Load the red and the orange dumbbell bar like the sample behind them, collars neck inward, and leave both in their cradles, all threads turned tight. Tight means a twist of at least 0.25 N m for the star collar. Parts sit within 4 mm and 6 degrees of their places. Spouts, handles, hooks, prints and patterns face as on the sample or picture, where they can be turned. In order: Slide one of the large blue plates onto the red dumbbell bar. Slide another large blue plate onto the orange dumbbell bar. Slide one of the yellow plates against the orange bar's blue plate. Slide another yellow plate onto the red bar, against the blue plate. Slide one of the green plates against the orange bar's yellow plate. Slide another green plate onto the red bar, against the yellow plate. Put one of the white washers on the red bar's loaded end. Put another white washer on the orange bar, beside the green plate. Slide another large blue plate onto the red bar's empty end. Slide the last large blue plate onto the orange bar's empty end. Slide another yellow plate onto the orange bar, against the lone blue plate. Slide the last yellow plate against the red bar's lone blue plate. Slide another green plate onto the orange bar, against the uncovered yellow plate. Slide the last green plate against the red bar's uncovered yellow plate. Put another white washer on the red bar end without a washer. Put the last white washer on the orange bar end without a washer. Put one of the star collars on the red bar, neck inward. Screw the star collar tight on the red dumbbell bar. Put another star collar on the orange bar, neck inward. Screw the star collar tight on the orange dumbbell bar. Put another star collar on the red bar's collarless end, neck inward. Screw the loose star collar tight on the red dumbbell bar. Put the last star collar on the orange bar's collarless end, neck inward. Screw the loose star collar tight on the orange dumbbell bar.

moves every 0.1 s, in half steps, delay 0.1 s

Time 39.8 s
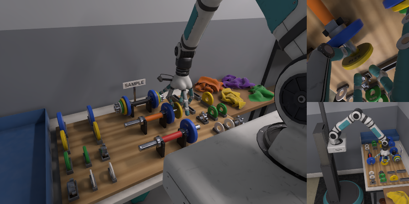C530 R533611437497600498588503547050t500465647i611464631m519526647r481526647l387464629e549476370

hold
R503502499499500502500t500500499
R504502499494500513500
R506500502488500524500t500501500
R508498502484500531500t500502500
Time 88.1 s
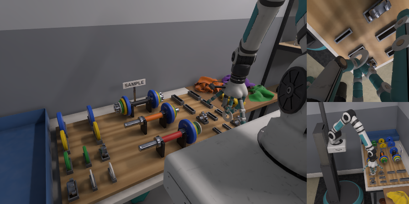C530 R587612422500600500588500547001t500493645i600467640m505507647r494507647l400467639e576468364

R401486530i499501500l507502504
R401496530500500500500l507502504
R403500530i498501501l506502503
R403504529i496501502
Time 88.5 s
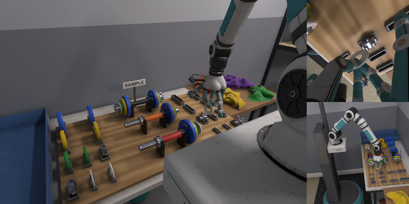C530 R565608429501600500588500547001t500493645i596469642m505507647r495507647l407470643e565468365

R403508529i495501503l502501501
R408514528
R420522523
R447528515
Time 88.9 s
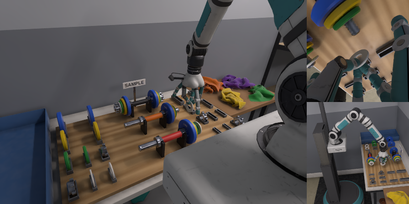C530 R544609436501600500588499547001t500493645i592470644m505507647r495507647l411471645e554473369

R477528507
R493516502
R501506498
hold
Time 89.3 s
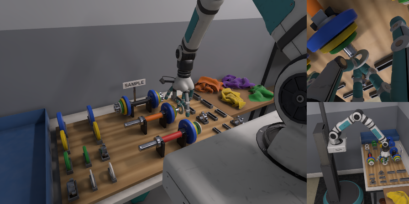C530 R536614439500600500588500547001t500493645i591470645m505507647r495507647l411471645e550478372

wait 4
R503502499
hold
Rm484477480
R503500499
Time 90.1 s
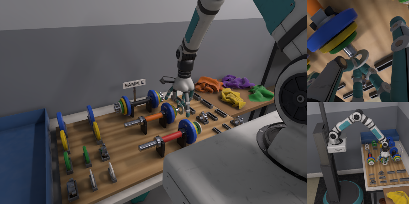C530 R536614439500600500588500547001t500493645i591470645m505507647r495507647l411471645e550478372

hold
R499500497
R492502493
R490502491
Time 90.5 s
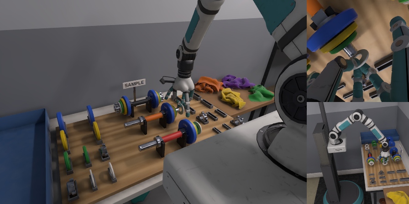C530 R536614439500600500588500547001t500493645i591470645m506508647r495507647l411471645e550478372

R492502493
R492500493
R492502493
R494502494499500504500
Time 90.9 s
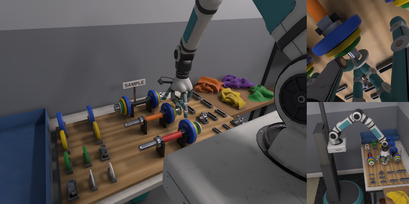C530 R534614437500600500588500547001t500493645i591470645m506508647r495507647l411471645e549477371

R495502496495500509500
R497500497492500512500
R497502497491500514500
R497502495494500513500
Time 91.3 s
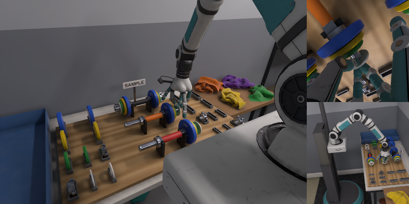C530 R532615436493600496588508547001t500493645i591470645m506508647r495507647l411471645e550478372

R499500497
hold
hold
R503500499498502506500t500515490m491488491r510486490
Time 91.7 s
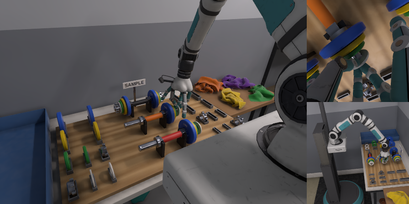C530 R532615436489599494588512547001t500493645i591470645m506508647r495507647l411471645e551479372

R503500499495502509500t500499500m500499500r500499500
R502500501496500507500m500501500r500501500
R502496501m500501500
R501484498t500501499m500501499r500501499
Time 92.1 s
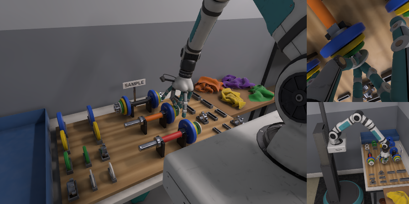C530 R532614436485598492587517546005t500490646i591470645m507509648r493509648l411471645e552479373

R497466497500496500500t500500499m500500499
R485442495504480501500t500496499i501500499m502503499r498503499l498499499
R466428494508464500500t500491500i511497493m504506499r496506499l488496493
R437434493510446501500t500488501i513496492m506508500r494509500l487496492
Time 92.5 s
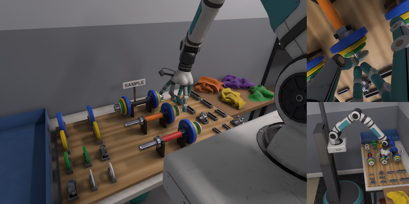C530 R529604436485599492582517555009t500489645i592470644m508510647r492510647l410471645e552475370

R413450490510434501500t500487501i514495491m507510500r493510500l485495490
R399468489512424502500t500491501i512496491l488496492
R394480490512416502500i508497493l491497494
R395490488512412502500m501502500l493498494
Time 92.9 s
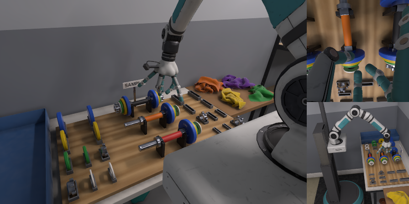C530 R509594434488599494542510590033t500475646i608465634m515520646r486520646l393465634e544470363

R397496489512408502500i504499497
R399500489512406502500
R400500490512406502500l496499496
R401502488510406501500l496499496
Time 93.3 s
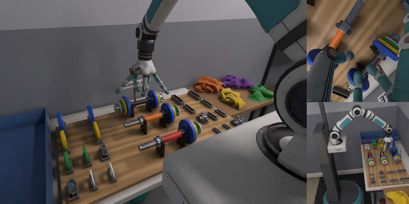C530 R486593432492600496473502596036t500474647i611464631m515521646r485521647l392465633e533473362

R401502488510406501500
R403502489509406499500
R400500490509406499500
R396504491509408499500
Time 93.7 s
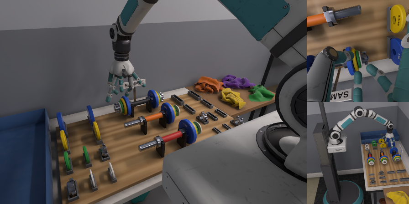C530 R464593430495600498416497554036t500474647i612463629m515521646r485521647l391465633e522480361

R395508488507410498500
R397514489505416497500
R399522489505422497500
R409540491504432499500
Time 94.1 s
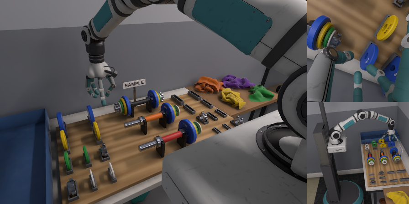C530 R440596428498600500401498490036t500474647i613463629m515521646r485521647l391465633e509493361

R425552491503446499500
R458550495503464499500
R484538497502480501500
R500518500
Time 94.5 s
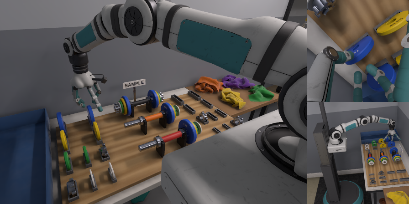C530 R426606427500600501411501455036t500474647i613463629m515521646r485521647l391465633e499514361

hold
R502500501
hold
hold
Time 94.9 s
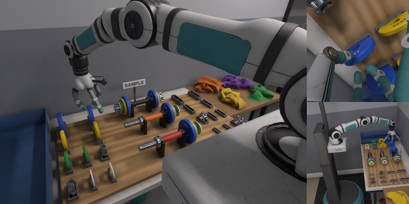C530 R426608427500600502411500454036t500474647i613463629m515521646r485521647l391465633e499516361

hold
hold
R504498499
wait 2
R504500499
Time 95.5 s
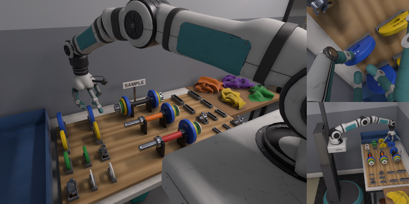C530 R426607427500600502411500454036t500474647i613463629m515521646r485521647l391465633e499516361

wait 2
R503516497498500499500t500503500m498497500r502497500l496498496
R503532497t500505500m497496500r503496500
R503536499498498499500t500505500r503496500
R503528499t500505500m497496500r503496500
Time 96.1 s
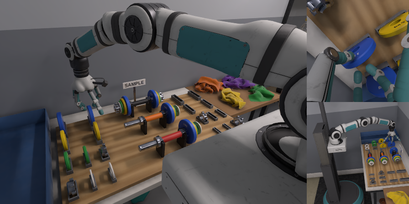C530 R426611427500600501411500454031t500477647i613463629m514519647r486519647l391465633e499519361

R504520499t500505500m497496500r503496500
R503510499t500505500m497496500r503496500
R503504499t500505500m497496500r503495500
Rt500500499m497496500r503495500
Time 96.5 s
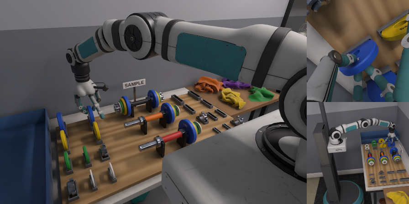C530 R426615427500600500412500453020t500482647i613463629m511515647r489515647l390464632e498523362

Rm497496500r502497500
Rt500508496i499500501m497495497r504495497
Rt500521488i495502504m491487490r509487489l500501500
Rt500531479i494502505m486480482r514479482l503501503
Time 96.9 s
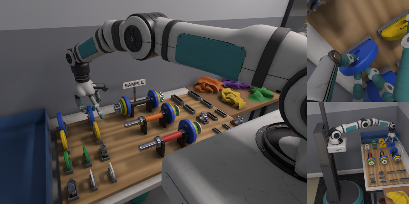C530 R426615427500600500412500453016t500482646i612463629m508512647r491512647l390464632e498523362

Rt500532477i494502505m486478481r514478481l506502505
Ri494502505m488478482r512478482l506502504
Rt500530478i494502505r512477482l505502504
Ri494502504l506502504
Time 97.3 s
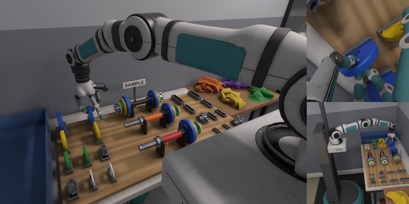C530 R426616427500600500412500453011t500485646i606466635m506512645r494512646l396466637e498523362

Ri494502504m489477482l507502504
Ri494502504r511477482l505501503
Ri493502504m490477482r511476482l505501503
Ri493502504l505502503
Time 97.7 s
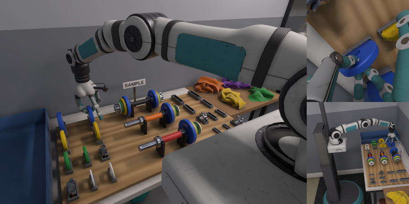C530 R426616427500600500412500453011t500485646i599468640m506512645r494512646l403469641e498523362

Ri494502503l504501502
Ri494502503r510476482
Rm490476482l502501501
hold
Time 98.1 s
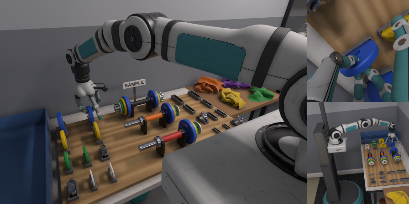C530 R426616427500600500412500453011t500485646i592470644m506512645r494512646l407470644e498523362

Rm491476482l502501501
hold
Rr509475482
R504496499
R504490499m492476482l502500500
R503478499
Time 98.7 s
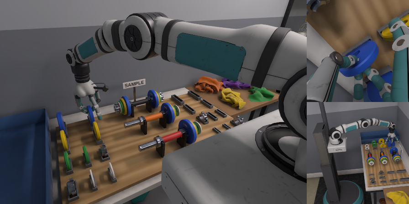C530 R426616427500600500412500453011t500485646i589471645m506512645r493511646l409471645e498523362

R503462499
R503444497
R509428492t500530477m493476483r508475482
R521422479
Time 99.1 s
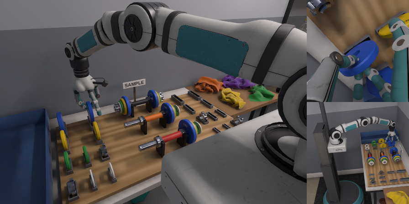C530 R426608427500600500412500453011t500485646i589471645m507511645r493511646l411471645e499518361

R535426467
R550438453
R560452443
R566464435r507475483
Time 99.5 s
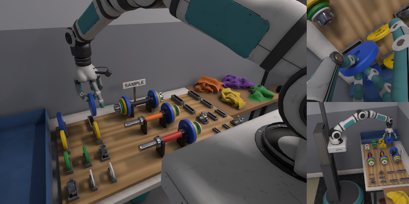C530 R434594419500600500412500453011t500485646i589471645m507511645r493511646l411471645e504495357

R573474428
R578482424m494476484r506475483
R579488422
R579492422
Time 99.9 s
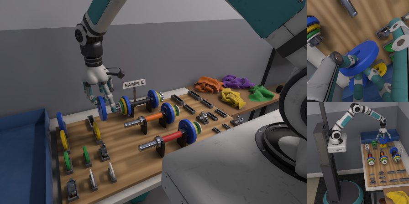C530 R450590402500600501412500453011t500485646i589471645m507511645r493511646l411471645e513474347

R578496424
R578502424
R578508424m495476484r505475483
R578518426
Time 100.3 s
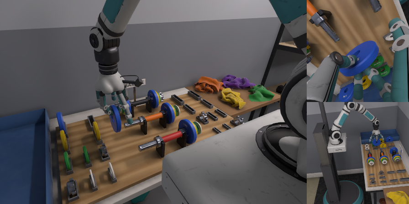C530 R467591385500600501412500453011t500485646i589471645m507511645r493511646l411471645e523461338

R574532429
R566548437
R549564450m496476484
R533568468
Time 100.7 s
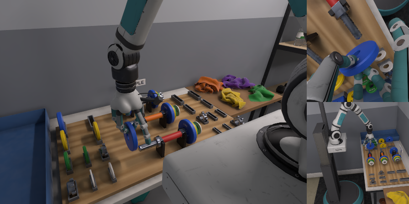C530 R482601370500600500412500453011t500485646i589471645m507511645r493511646l411471645e528456333

R517554484
R506532495m497476485r504475484
R503512499
hold
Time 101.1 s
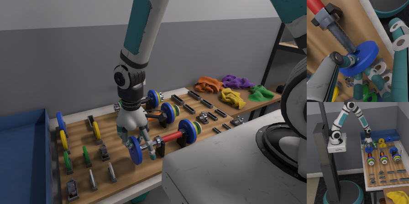C530 R484612367500600500412500453011t500485646i589471645m507511645r493511646l411471645e522461337

hold
hold
R506496502501500496500
R509496505505500491500t500531476m498475485r503475484
